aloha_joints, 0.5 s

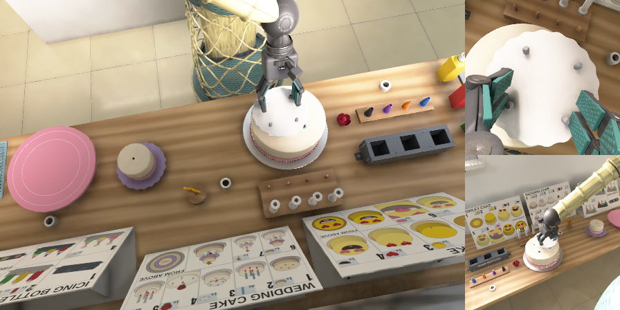R joints 137 23 49 122 -87 -55 95, 662 -24 166, 40 -4 -92, -8 -100 1, 82. Torso joints 545. Base. Camera 1046 -216 915, -33 3 -94, 25 97 -6
[2.384, 0.395, 0.852, 2.135, -1.519, -0.958, 1.654, 0.73, 0.545, 0.000, 0.000, 0.000]

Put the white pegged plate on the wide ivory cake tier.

[2.346, 0.329, 0.862, 2.112, -1.551, -0.945, 1.729, 0.65, 0.544, 0.000, 0.000, 0.000]
